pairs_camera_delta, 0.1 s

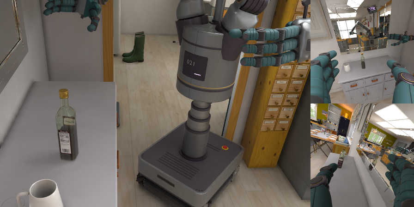R -388 -400 1400, -25 54 -80, -88 -47 -5, 186, tips 0 -109 232, 37 105 235, 0 105 235, -37 105 235. L 272 -195 945, -100 1 7, 6 -41 91, 185, tips 0 109 232, 37 -105 235, 0 -105 235, -37 -105 235. Camera 1649, 7 -86 -51

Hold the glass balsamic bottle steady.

R: position x=+9 y=+44 z=-17 rotation rx=+0.2 ry=+0.7 rz=-2.2 grip=-16 thumb thumb_x=+0 thumb_y=+7 thumb_z=+0 index index_x=+0 index_y=-11 index_z=+0 middle middle_x=+0 middle_y=-11 middle_z=+0 ring ring_x=+0 ring_y=-11 ring_z=+0 | L: position x=-57 y=+15 z=+6 rotation rx=-9.2 ry=+9.3 rz=-0.3 grip=-16 thumb thumb_x=+0 thumb_y=-7 thumb_z=+0 index index_x=+0 index_y=+11 index_z=+0 middle middle_x=+0 middle_y=+11 middle_z=+0 ring ring_x=+0 ring_y=+11 ring_z=+0
